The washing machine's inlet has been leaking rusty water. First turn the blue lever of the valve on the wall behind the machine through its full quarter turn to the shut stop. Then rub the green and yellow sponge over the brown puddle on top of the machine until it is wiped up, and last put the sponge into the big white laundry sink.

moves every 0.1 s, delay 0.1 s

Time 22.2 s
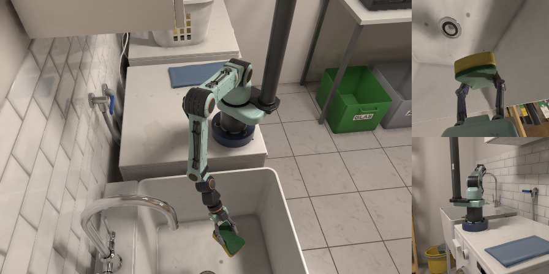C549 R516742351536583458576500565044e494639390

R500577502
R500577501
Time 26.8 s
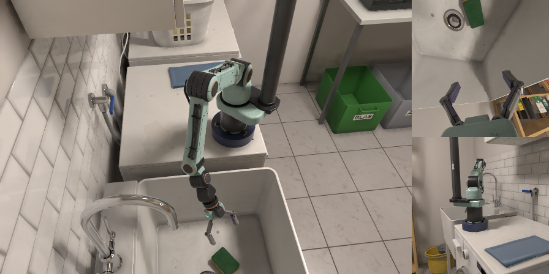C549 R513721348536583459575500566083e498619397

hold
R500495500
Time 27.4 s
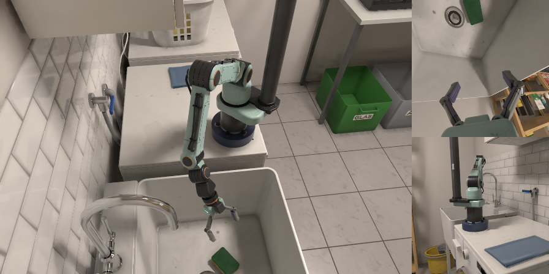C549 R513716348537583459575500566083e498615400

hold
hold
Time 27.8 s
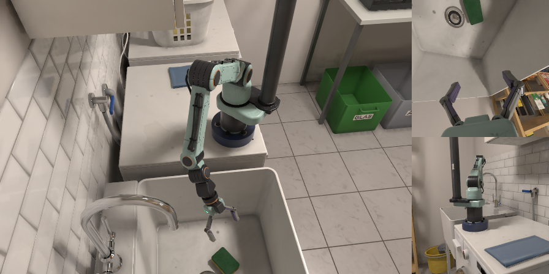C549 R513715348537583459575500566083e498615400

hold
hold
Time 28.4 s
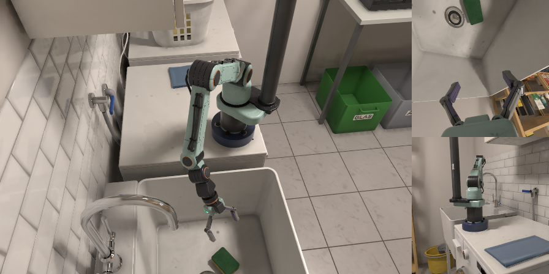C549 R513716348537583459575500566083e498615400

hold
hold
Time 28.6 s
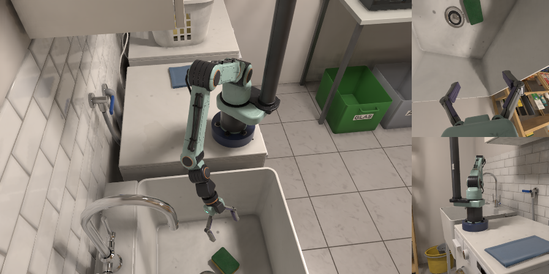C549 R513716348537583459575500566083e498615400

done
